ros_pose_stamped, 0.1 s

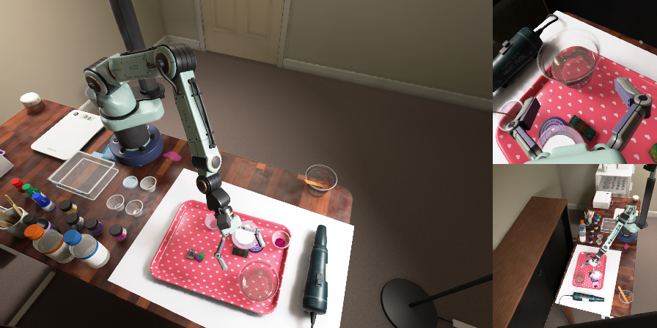R 529 172 70, 81 10 -58, 12 -99 0, 92. Camera 712 84 696, -56 27 -79, 42 91 1
pose: {position: {x: 0.5289, y: 0.1723, z: 0.0699}, orientation: {x: -0.887, y: -0.055, z: -0.458, w: 0.028}}
gripper: {position: 0.0920}

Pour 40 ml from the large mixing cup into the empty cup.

pose: {position: {x: 0.5540, y: 0.1750, z: 0.0509}, orientation: {x: -0.897, y: -0.055, z: -0.438, w: 0.029}}
